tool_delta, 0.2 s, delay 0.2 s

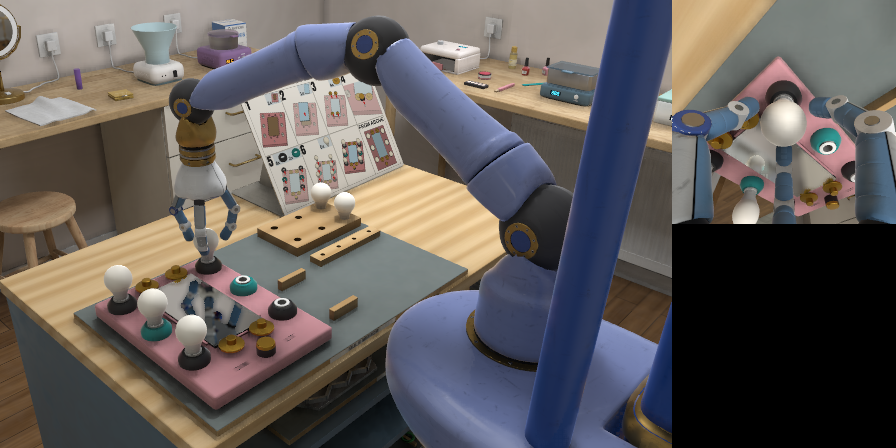R -226 593 1087, 1 100 0, 90 -1 -43, 54, tips 0 -35 147, 30 18 147, -30 17 146. Base. Camera 696, 0 46 89, 100 -1 0

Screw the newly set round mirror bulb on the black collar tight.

R500500500500499501497t500504499i498499500m502499500 B500500500
